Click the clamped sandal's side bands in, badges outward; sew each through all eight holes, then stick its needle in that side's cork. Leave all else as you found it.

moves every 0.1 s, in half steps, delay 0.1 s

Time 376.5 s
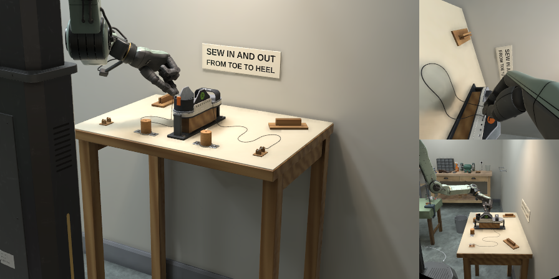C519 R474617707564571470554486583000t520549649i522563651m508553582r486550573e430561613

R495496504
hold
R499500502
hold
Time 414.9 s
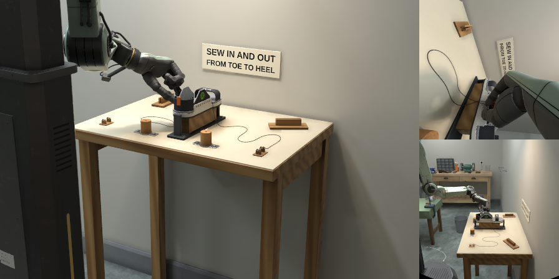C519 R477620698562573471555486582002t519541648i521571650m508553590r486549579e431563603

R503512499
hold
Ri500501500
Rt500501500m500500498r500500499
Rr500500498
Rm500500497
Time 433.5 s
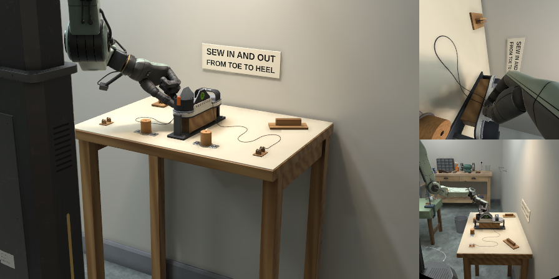C519 R476623696565564459556495583000t519548648i522566650m508553582r486550573e430562610

hold
hold
hold
R501500498
hold
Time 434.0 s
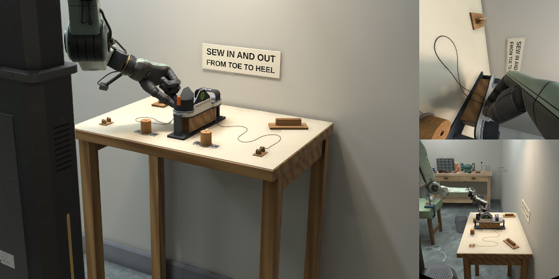C519 R476623696565564459556495583000t519548648i522566650m508553582r486550573e430562610

R503500499
hold
hold
hold
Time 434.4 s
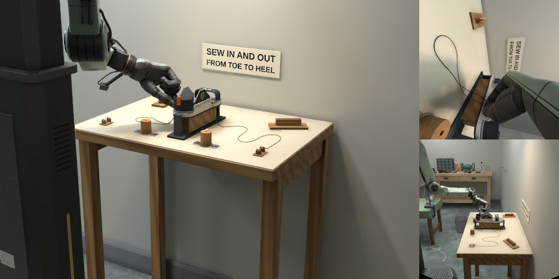C519 R476623696565564459556495583000t519548648i522566650m508553582r486550573e430562609

hold
Rt501500500i500499500m500499502r500500502
Rt501496500i500503500m500499505r500499505
Rt500494500i499505500m499500507r500499506
Rt500494500i499505500r500499505
Ri499505501
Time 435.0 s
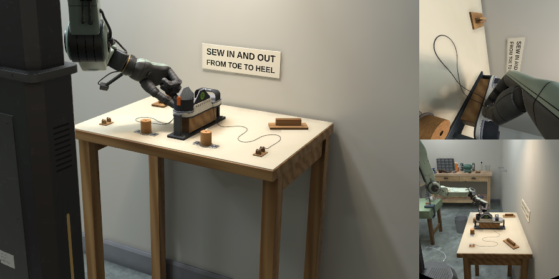C519 R476623696565564459556495583000t520545648i522568650m508552587r486549577e430562609

Rm500500501
R500500500i499504501
Ri499504501
hold
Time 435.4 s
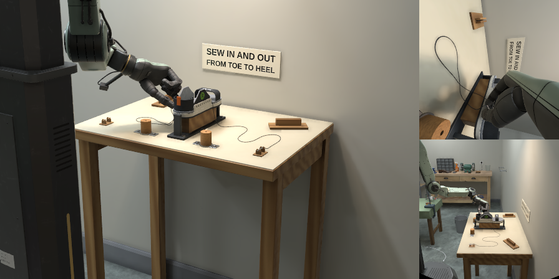C519 R476623696565564459556495583001t519541648i521570650m508553590r486548580e430562609

hold
hold
Ri500504500
R497494501503500504500
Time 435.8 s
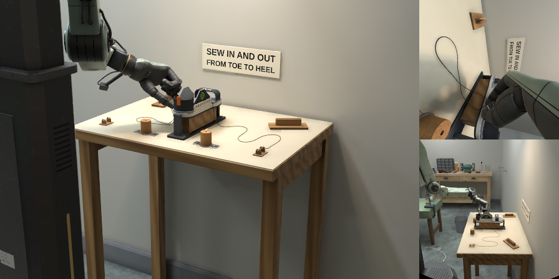C519 R476623696565564459556495583002t520541648i521571650m508553590r486548580e430562609

R490480506505500507500
R490472506511500513500i500499500
R495470504518498521500i500498500
R501472498520498527500i500497500
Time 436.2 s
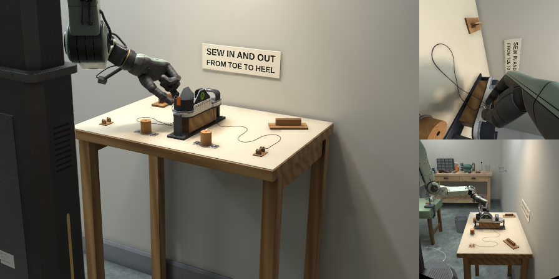C519 R474621697563568461556495583003t520541648i521574650m508553590r486548580e430562607

R504470497521498528500
R505472496521498528500t500499500i499500500
R505472496520498527500t500501500i500499500m500500498r500500499
R507474495520498525500m500500499r500500499
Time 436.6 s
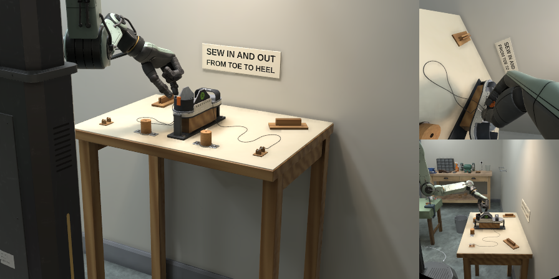C519 R474614697545586476556494583002t520541648i521571650m508553590r486548580e432564598

R511476492522498526500i500498500
R517476489521498528500t500501500m500500499r500500499
R524476486521498528500m500500501r500500501
R528478483520498525500i500501500r500500501
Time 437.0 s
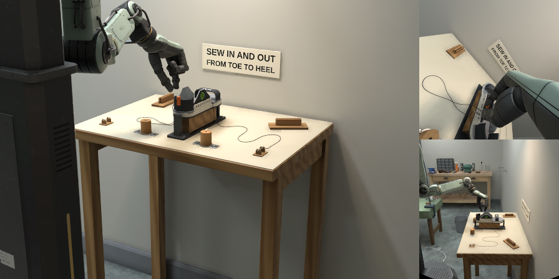C519 R475609696526596491556493582001t520542648i521570650m508553589r486548579e432564590

R528480483519498524500i500501500
R520486488515500518500
R510494494507500508500
R501500498
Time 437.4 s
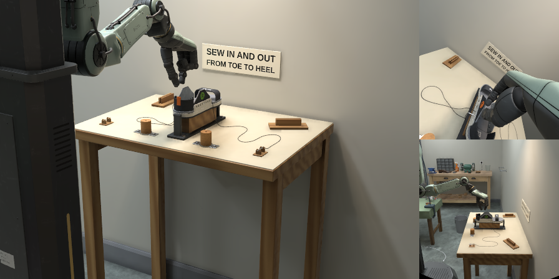C519 R480605693509599505557491582001t520542648i521570650m508553590r486548580e430564584

hold
hold
hold
hold
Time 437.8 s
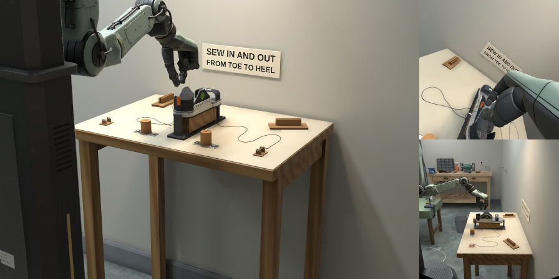C519 R480605693508600505557491582001t520542648i521570650m508553590r486548580e430564584

hold
R516506491503500504500
R530516482506500506500
R524530486
R510542494
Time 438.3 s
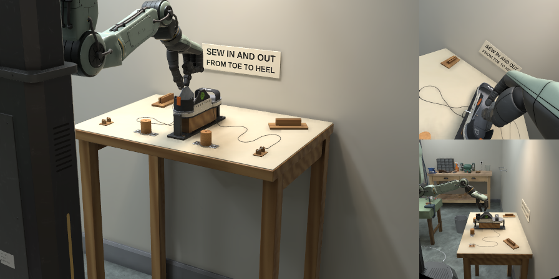C519 R483606692505600507557491582001t520542648i521570650m508553590r486548580e430564584

R500544500
R497540501
R497532501
R497526501
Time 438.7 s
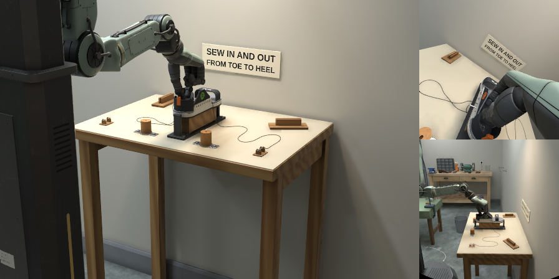C519 R484616691505600508557491582001t520542648i521570650m508553590r486548580e429564583

R497516501
R500508500
hold
R499502502
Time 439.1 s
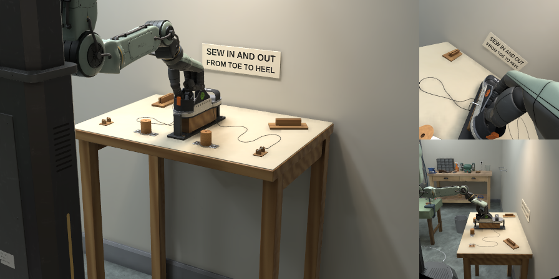C519 R484620691505600508557491582000t519542648i521570650m508553590r486548580e429564583

hold
hold
Rt501500501
hold
hold
Rt501500500
hold
hold
R500500500
hold
Rt502500500
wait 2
R500502500
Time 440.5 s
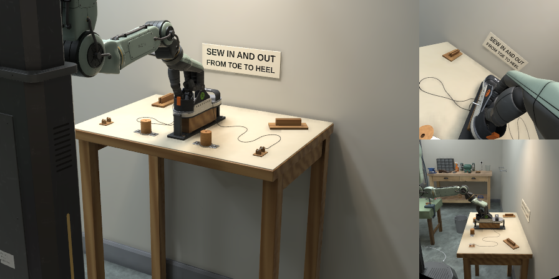C519 R484620691505600508557491582000t520542649i521570650m508553590r486548580e429564583

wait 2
R500502500502502501500
R500502500504502502500
R498502499502500501500
Rt501500499
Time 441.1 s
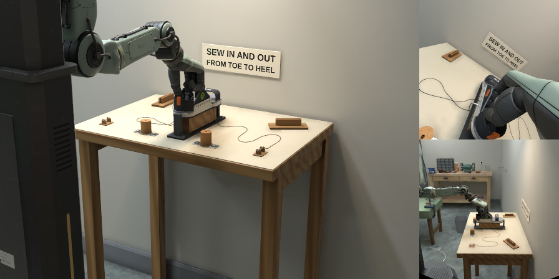C519 R484620691504599509557490581000t520542649i521570650m508553590r486548580e429564582

hold
R500500500t501499500
R500500500
hold
Rt500499501i500498500
Rt500503500i501495500
Rt500504500
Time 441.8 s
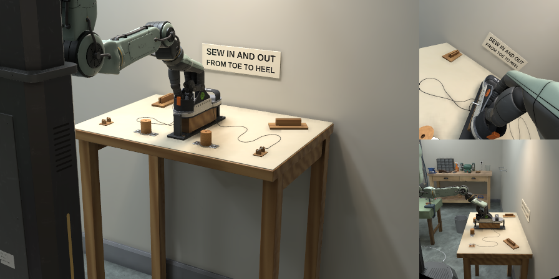C519 R484620691504600509557490582000t520543649i521570650m508553590r486548580e429564582

Rt500505500i501495500
Rt500504500i500495500
Rt500504500
Rt500501499i500497499m500500499r500500499
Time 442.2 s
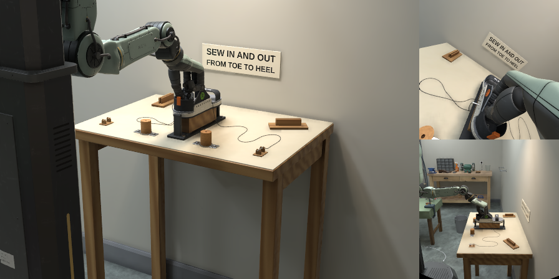C519 R484620691504600509557490582000t519546649i522565651m508553590r486548580e429564582

Rm500500498r500500498
Ri500499499m500500497
Rr500500498
hold
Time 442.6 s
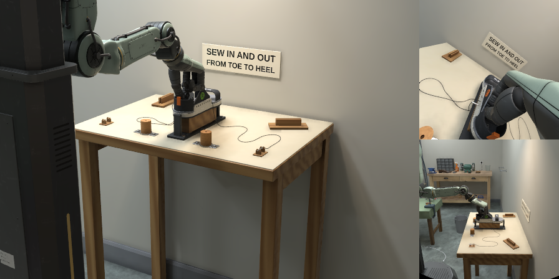C519 R484620691504600509557490581000t519545649i522562650m508553587r486548578e429564582

hold
hold
hold
hold
hold
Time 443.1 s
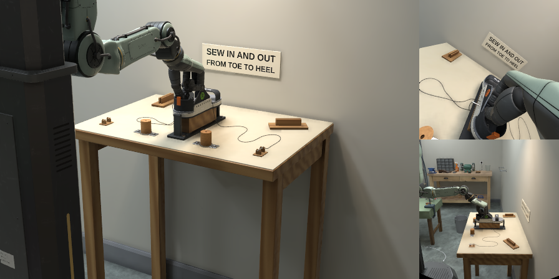C519 R484620691504600509557490581000t519545649i522562650m508553587r486548577e429564582

hold
R500500500
R503498499
R503498499
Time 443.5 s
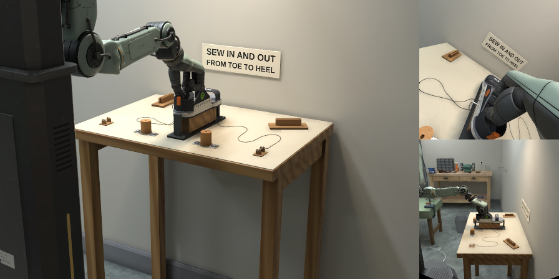C519 R484620691504600509557490581000t519545649i522562650m508553587r486548577e429564582

R505498498
R505498498
hold
R503500499
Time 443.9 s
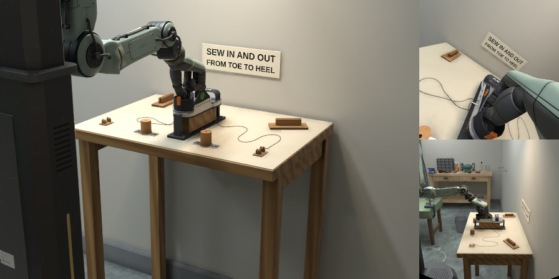C519 R485619691504600509557490581000t519544649i523561650m508553587r486548577e429564582

hold
R500500500
hold
hold
hold
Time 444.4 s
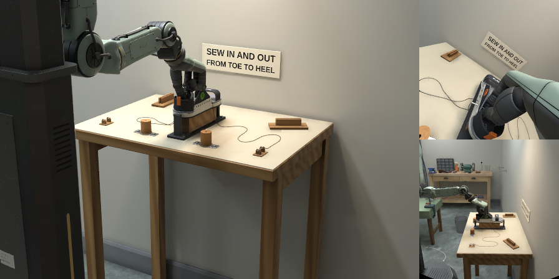C519 R486620691504599509557490581000t519544649i523561650m508553587r486548577e429564583

hold
R504498497
R510496494
R511496492501498498500
R510498494
R510498494
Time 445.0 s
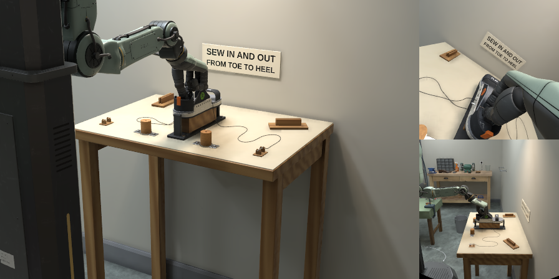C519 R487619690505599509557490582000t519544649i523561650m508553587r486548577e429564582

R512498495501500498500
R509498496
R507500495
R507500495503500499500
